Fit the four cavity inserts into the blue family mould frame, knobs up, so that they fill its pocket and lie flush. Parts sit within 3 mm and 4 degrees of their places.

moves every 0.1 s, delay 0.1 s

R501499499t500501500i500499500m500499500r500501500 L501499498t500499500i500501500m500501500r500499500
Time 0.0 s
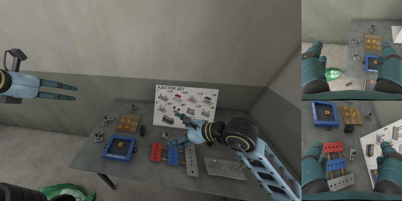C539 R526593314447566552536462585112t519434631i519566631m481566631r481434631e600600241 L409549324498568573600508495111t519566631i519434631m481434631r481566631e375551228

R504499498500501501500t500512500i500488500m500488500r500512500 L500496498499499499500t500488500i500512500m500512500r500488500
R508499496499502502500 L501492499498498498500t500488500i500512500m500512500r500488500
R518499493497505504500t500511499i500489499m500489499r500511499 L501493500496495495500t500489500i500511500m500511500r500489500
R530499489494508506500t500511499i500490499m500490499r500510499 L502497502493491492500t500489500i500511500m500511500r500489500
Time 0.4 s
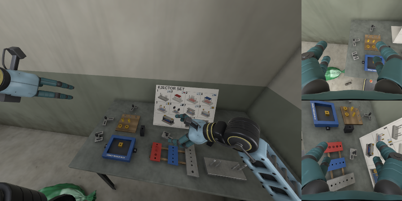C539 R528593313446566553538463585092t519446631i519554631m481554631r481446631e601600239 L409548324498570572600506497092t519554631i519445631m481445631r481555631e375550230

R542499485491512508500t500512500i500489500m500489500r500511500 L502510504490488489500t500489500i500511500m500511500r500489500
R551498482489514510500t500513500i500488500m500488500r500512500e521493457 L503527506488486487500t500489500i500511500m500511500r500489500
R557498481488516512500t500513500i500488500m500488500r500512500e520492452 L503541508487484487500t500489500i500511500m500511500r500489500
R560498480488517512500t500512500i500488500m500488500r500512500e517491449 L503550509486483487500t500489500i500511500m500511500r500489500
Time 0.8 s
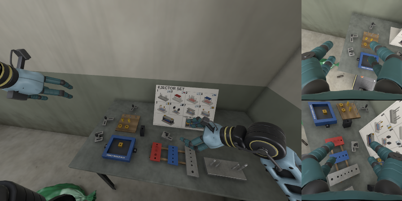C539 R543592309447566553554477581063t519462631i519541631m481541631r481459631e608598226 L409554326499578562599493511066t519540631i519458631m481458631r481542631e374547235

R558498481488516512500t500512500i500488500m500488500r500512500e512491452 L503553509486482488500t500489500i500511500m500511500r500489500
R553498482489515511500t500512500i500488500m500488500r500512500e507492458 L503555510486482488500t500488500i500512500m500512500r500488500
R543499485491512509500t500505500i500488500m500488500r500512500e503495468 L502556509486481489500t500488500i500512500m500512500r500488500
R532499489493509506500t500505500i500495500m500495500r500505500 L502556510486481490500t500494500i500511500m500511500r500489500
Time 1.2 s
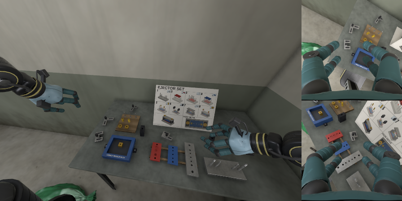C539 R560592303447566554568495573036t519475631i519528631m481528631r481472631e610596212 L410573330499587549593483533038t519526632i519471632m481471632r481529632e374545240

R520499493495506504500t500503500i500495500m500495500r500505500 L502556510486480491500t500496499i500506499m500506499r500494499
Rt500504499i500494498m500494498r500506498 L503555510486480492500t500496499i500505499m500505499r500495499
R504500498t500512496i500480494m500480494r500520494 L503556510486480492500t500491497i500511496m500511496r500489496
Rt500505499i500493498m500493498r500507498 L503556510486480493500t500500501i500501500m500501500r500499500
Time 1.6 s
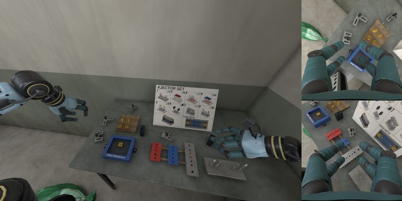C539 R565592302448566554572500569021t519481630i519518630m481518630r481482630e611595209 L411591333499594533581481555023t519519630i519480630m481480630r481520630e374546249

Rt500509498i500486496m500486496r500514496 L502556510487479494500t500503501
Rt500493502i500509503m500509503r500491503 L502556509487479495500
Rt500493502i500509503m500509503r500491503 L502556509487479496500
L503556510486479496500
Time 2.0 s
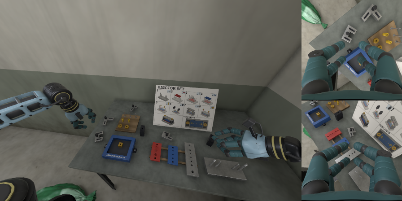C539 R565592301448566554572500569019t519481630i519517630m481517630r481483630e611595209 L412610336499598518565487575026t519522631i519479631m481479631r481521631e375549260

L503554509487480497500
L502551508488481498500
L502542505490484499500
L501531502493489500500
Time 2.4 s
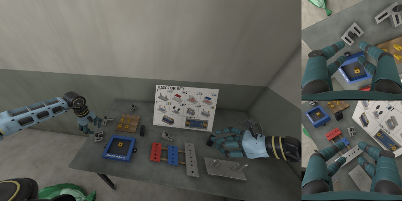C539 R565592301448566554572500569026t519479631i519521631m481521631r481479631e611595208 L412627339500600503546497588027t519522631i519478631m481478631r481522631e378556270

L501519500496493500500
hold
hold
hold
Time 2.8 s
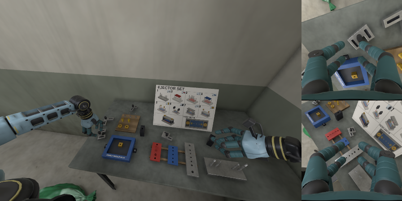C539 R565592301448566554572500569026t519479631i519521631m481521631r481479631e611595208 L413632339500600500541500591027t519522631i519478631m481478631r481522631e379559273

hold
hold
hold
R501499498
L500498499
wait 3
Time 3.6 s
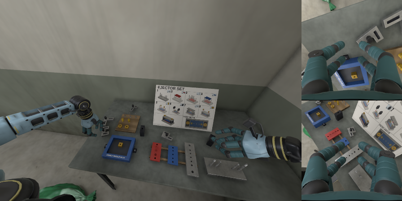C539 R565591301448566554572500569026t519479631i519521631m481521631r481479631e611595208 L413631339500600500541500591027t519522631i519478631m481478631r481522631e379558273

L501499499
L503499502
L505498506
L509497514
L513497521
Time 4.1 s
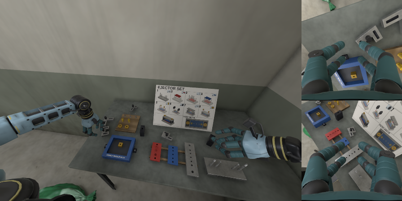C539 R565591301448566554572500569026t519479631i519521631m481521631r481479631e611595208 L414631341500600500541500591027t519522631i519478631m481478631r481522631e380560275

L515500524501499500500
L515503523
L511506516e511507517
L506507508
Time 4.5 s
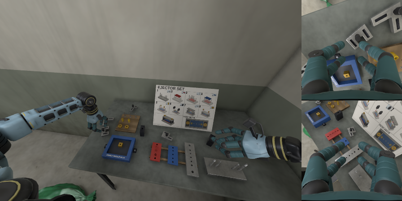C539 R565591301448566554572501569026t519479631i519521631m481521631r481479631e611595208 L418631348500600500540500592027t519522631i519478631m481478631r481522631e384564281

L503504503
hold
hold
L500500499
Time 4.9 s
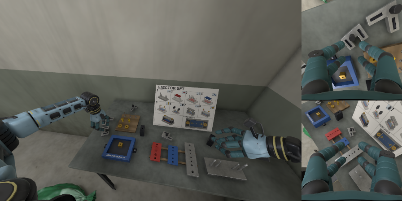C539 R565591301448566554572500569026t519479631i519521631m481521631r481479631e611595208 L419633350500600500540500592027t519522631i519478631m481478631r481522631e385563283

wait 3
L500503499
L500507499
L500514499
L500520499t500495500i500505500m500505500r500495500
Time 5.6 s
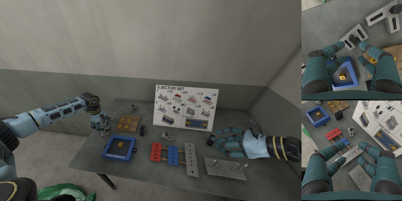C539 R565591301448566554572501569026t519479631i519521631m481521631r481479631e611595208 L419634350500600500540500592027t519522631i519478631m481478631r481522631e385564283

L500522500
L500521499t500495500i500505500m500505500r500495500
L500517499t500495500i500505500m500505500r500495500
L500512499t500495500i500505500m500505500r500495500
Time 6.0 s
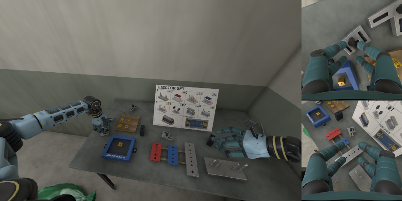C539 R565591301448566554572501569026t519479631i519521631m481521631r481479631e611595208 L419641350500600500540500592017t519516631i519483631m481483631r481517631e386566284

Lt500495500i500505500m500505500r500495500
Lt500500499i500499500m500505500r500495500
Lt500501499i500500499m500505500r500495500
Lm500505500r500495500
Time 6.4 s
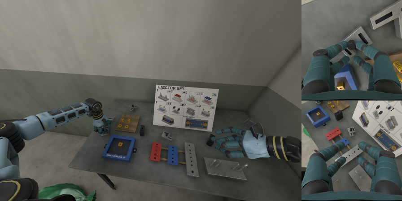C539 R565591301448566554572501569026t519479631i519521631m481521631r481479631e611595208 L419644350500600500540500592014t519515631i519484632m481489631r481511631e386567284

Lm500505500r500495500
Lm500505500r500495500
Lt500488495i500518492m500517491r500483491
Lt500477488i500534480m500532477r500468477
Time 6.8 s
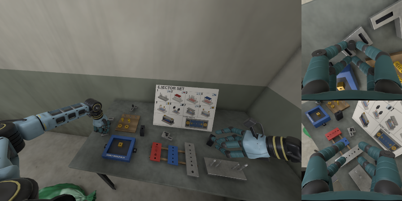C539 R565591301448566554572501569026t519479631i519521631m481521631r481479631e611595208 L419644350500600500540500592014t519515631i519485631m481493631r481507631e386567284

Lt500470481i500543467m500540462r500460462
Lm500539463r500461463
Lt500471482i500542467
Lm500539464r500461464
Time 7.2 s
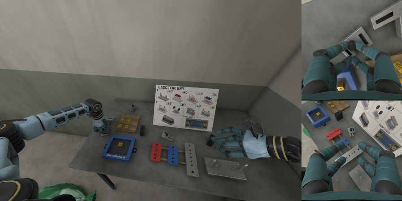C539 R565591301448566554572501569026t519479631i519521631m481521631r481479631e611595208 L419644350500600500540500592008t519512629i519488630m481496630r481504630e386567284

L500495499
L500490498500499500500
L501481499500496500500
L502472498500492500500
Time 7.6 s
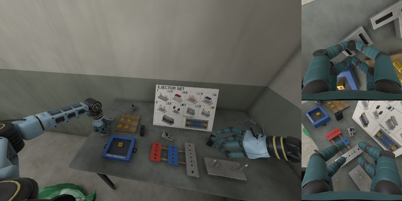C539 R565591301448566554572501569026t519479631i519521631m481521631r481479631e611595208 L419642350500600500539500592008t519512629i519488630m481496630r481504630e386566283

L505467495501486500500
L510465490501482500500
L518471483501478500500
L526479478500476500500
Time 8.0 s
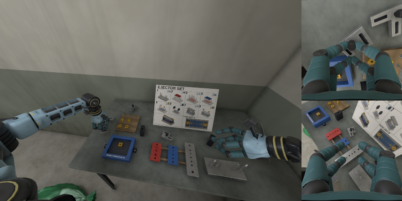C539 R565591301448566554572501569026t519479631i519521631m481521631r481479631e611595208 L422632347500600501522499598008t519512629i519488630m481496630r481504630e384563281

L532486473500475500500
L536491470500475500500
L538493467500475499500
L539494466501475499500
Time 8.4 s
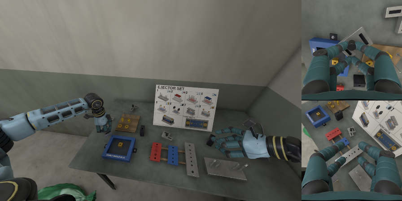C539 R565591301448566554572501569026t519479631i519521631m481521631r481479631e611595208 L433629339500600502494498600008t519512629i519487630m481496630r481504630e383562280

L538495466501474499500
L538495467500474499500
L538495467500474499500
L538495467500475499500
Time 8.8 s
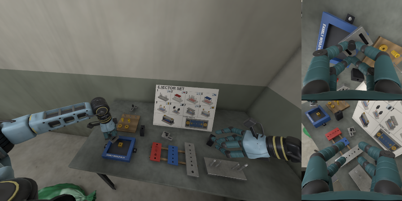C539 R565591301448566554572501569026t519479631i519521631m481521631r481479631e611595208 L445627328500600503465497594008t519512629i519487630m481496630r481504630e384563281

L537498468500475498500
L533501471500476498500
L527506476500479499500e510506512
L519510483500483499500e509508509
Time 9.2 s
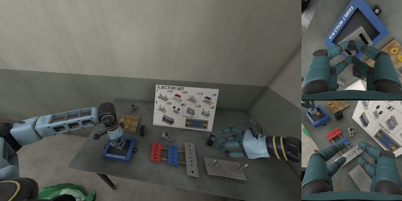C539 R565591301448566554572501569026t519479631i519521631m481521631r481479631e611595208 L456628319501600503442498581008t519512629i519487630m481496630r481504630e386566284

L512511489500489499500e506506506
L506510494e504505503
L502506497500497500500
hold
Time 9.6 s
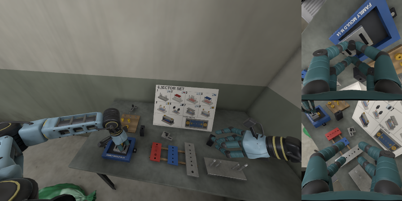C539 R565591301448566554572501569026t519479631i519521631m481521631r481479631e610595208 L459632317501600504434498575008t519512629i519488630m481496630r481504630e388568286

hold
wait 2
L499499499499500500500
L498499498499499499500
L498500498498498498500
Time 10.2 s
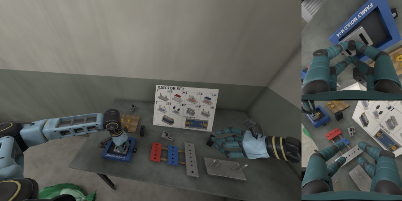C539 R565592301448566554572501569026t519479631i519521631m481521631r481479631e610595208 L459632317501600503434499575008t519512629i519487630m481496630r481504630e388568286

L497502498498498498500t500472483i500542466
L498503498
L499504498499499499500
L500505499
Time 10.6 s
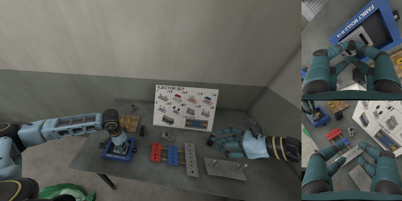C539 R565592301448566554572501569026t519479631i519521631m481521631r481479631e610595208 L458634316503600501432501573008t519512629i519488630m481496630r481504630e387568285

L500506499
L500506499
L500505498
L500505499
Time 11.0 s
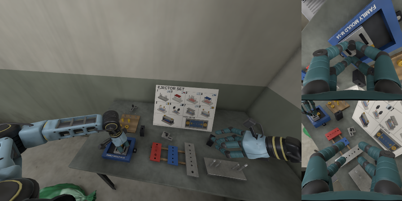C539 R565592301448566554572501569026t519479631i519521631m481521631r481479631e610595208 L458636316504600501432502573008t519512629i519488630m481496630r481504630e387569285

L500505499
L500505499
L500505498
L500506498
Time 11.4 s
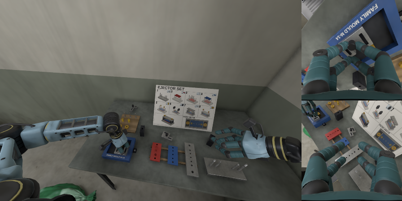C539 R565592301448566554572501569026t519479631i519521631m481521631r481479631e610595208 L458638316504600501432502573008t519512629i519488630m481496630r481504630e387569285

L500506498
L500505498
L500504498
hold
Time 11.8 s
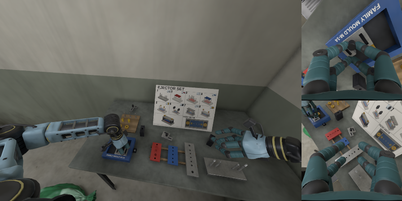C539 R565592301448566554572501569026t519479631i519521631m481521631r481479631e610595208 L458640316504600501432502573008t519512629i519488630m481496630r481504630e388570285

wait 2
L500501499t500485493i500525486m500523485r500477485
Lt501500500i500499500m500501500r500501500
Lt500502500i500498500m500498500r500502500
Lt500504500i500496500m500496500r500504500
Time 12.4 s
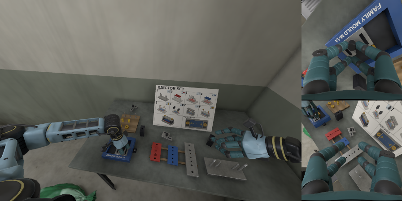C539 R565592301448566554572501569026t519479631i519521631m481521631r481479631e610595208 L458641316504600501432502573013t519514630i519485630m481494631r481507631e388570285

Lt500508500i500492500m500487500r500512500
L500500499t500510501i500491500m500487500r500513500
Lt500505501i500496500m500489500
Lt500500501i500499501m500494500
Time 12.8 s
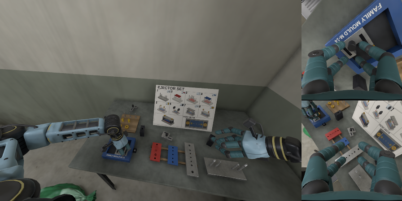C539 R565592301448566554572501569026t519479631i519521631m481521631r481479631e610595208 L458641316504600501432502573029t519523630i519478630m481482631r481519631e388571285

L500497499
L500494499
L503489501500499500500r500501500
L508483503500497500500
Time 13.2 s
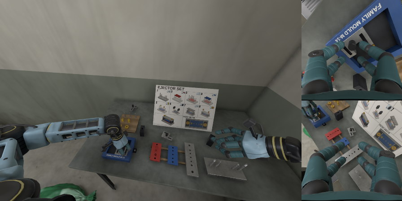C539 R565592301448566554572501569026t519479631i519521631m481521631r481479631e610595208 L459640316504600501432502573027t519521631i519478631m481479631r481521631e388570285

L519480507500495500500
L531481513500492501500
L543485519500490501500
L553490523499488501500
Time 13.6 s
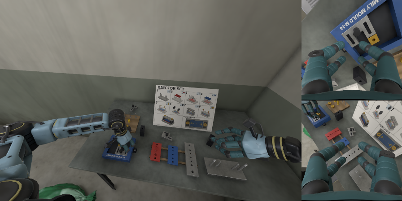C539 R565592301448566554572500569026t519479631i519521631m481521631r481479631e611595208 L467634320503600501426502568027t519521631i519478631m481479631r481521631e394573292

L559493525500487500500e554515537
L562495526500487500500e560512535
L562495526500487501500
R499499498 L562495526500487501500
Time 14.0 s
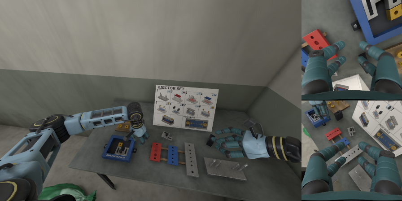C539 R565591301448566554572500569026t519479631i519521631m481521631r481479631e610595208 L486632329502600500417502556027t519521631i519478631m481479631r481521631e413577303

L562496527501487500500
L562496527501487500500
L562497527501487500500
L561497526501487500500
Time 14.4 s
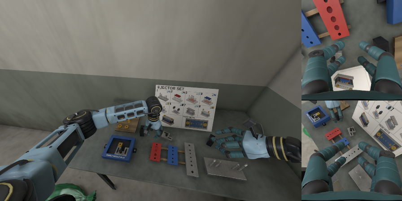C539 R565591301448566554572500569026t519479631i519521631m481521631r481479631e610595208 L506631338501600499410501543027t519521631i519478631m481479631r481521631e435578309

L555500524501488500500
L547503520501489500500
L534507515501491500500
L521508509501494500500
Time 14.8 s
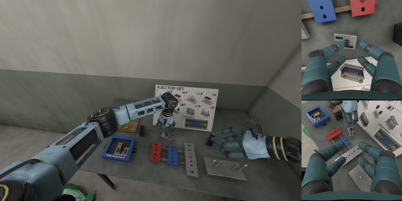C539 R565591301448566554572501569026t519479631i519521631m481521631r481479631e610595208 L523632345500600499405500532027t519521631i519478631m481479631r481521631e455575309

L509508505502496500500
hold
L500502500501499499500
hold
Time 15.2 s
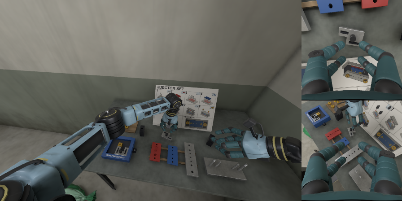C539 R565591301448566554572501569026t519479631i519521631m481521631r481479631e610595208 L525634346500600500404500528027t519521631i519478631m481479631r481521631e459575308

L499500499
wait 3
L497500499
hold
hold
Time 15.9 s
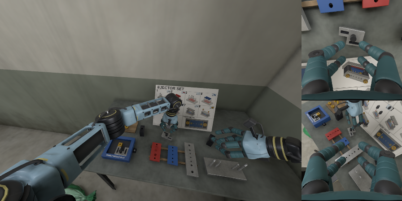C539 R565591301448566554572501569026t519479631i519521631m481521631r481479631e610595208 L525634346500600500404500528027t519521631i519478631m481479631r481521631e458576308

hold
hold
L498502500
L497506500
L497513500
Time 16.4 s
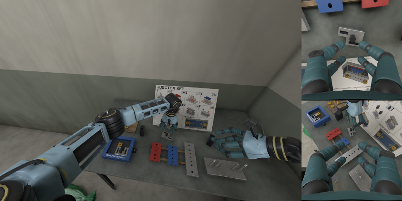C539 R565591301448566554572501569026t519479631i519521631m481521631r481479631e610595208 L525635346500600500404500528027t519521631i519478631m481479631r481521631e458576308

L497518500t500495500i500505500m500504500r500496500
L498520500
L498519499t500495500i500505500m500504500r500496500
L498516499t500495500i500505500m500504500r500496500
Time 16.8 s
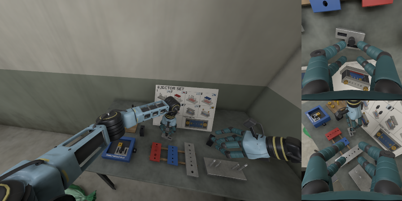C539 R565591301448566554572501569026t519479631i519521631m481521631r481479631e610595208 L525641346500600500404500528018t519517631i519483631m481482631r481518631e459578307

L498511499t500495500i500505500m500504500r500496500
L498506499t500495500i500505500m500504500r500496500
Lt500501500i500500499m500504501r500496501
Li500500499m500504500r500496500
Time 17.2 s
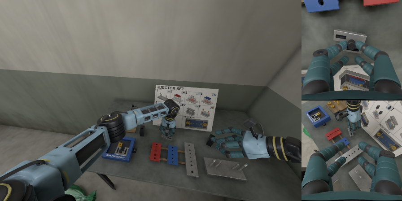C539 R565591301448566554572501569026t519479631i519521631m481521631r481479631e610595208 L524644346500600500404500528013t519514632i519485632m481487631r481514631e459579306

Lm500505500r500495500
L499500500m500505500r500495500
Lm500505500r500495500
Lm500505500r500495500
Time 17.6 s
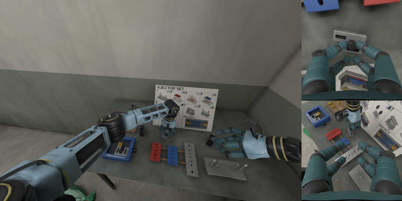C539 R565591301448566554572501569026t519479631i519521631m481521631r481479631e610595208 L524644347500600500404500528015t519515631i519484631m481492631r481508631e459579306

Lt500494498i500509497m500508496r500492496
Lt500481491i500528486m500525484r500475484
Lt500472483i500541471m500538468r500462468
Lt500470481i500543466m500540464r500461464
L499498499m500539464r500461464
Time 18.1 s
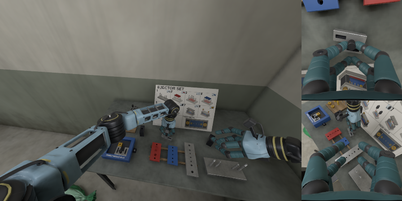C539 R565591301448566554572501569026t519479631i519521631m481521631r481479631e610595208 L524644347500600500404500528008t519512630i519487630m481495630r481505630e459579306

L499494498
L499488498
L498476498
L497464497
